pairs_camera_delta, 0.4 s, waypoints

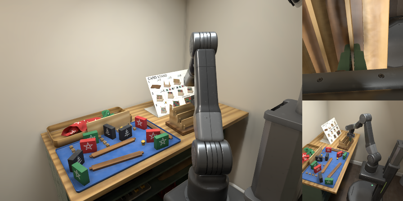R 296 93 1211, 3 93 36, 54 29 -79, 5. Base. Camera 618, -2 -93 -36

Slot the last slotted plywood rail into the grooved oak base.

position x=+0 y=+8 z=+4 rotation rx=+0.0 ry=+0.0 rz=+0.1 grip=-5 | base forward=+0 left=+0 turn_left=+0.0
